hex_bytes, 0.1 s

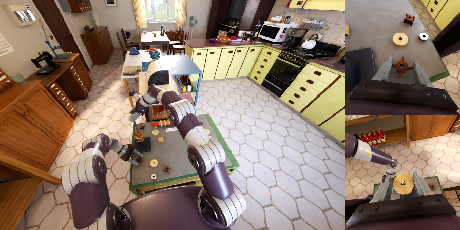R -253 516 508, -70 70 -15, -21 0 98, 57. L -246 828 365, 69 70 -17, -25 0 -97, 54. Base. Camera 881, 0 71 71, 100 0 0

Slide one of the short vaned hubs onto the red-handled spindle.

7607F68A28008008007688A27D072283D7F77CC7D6800800800
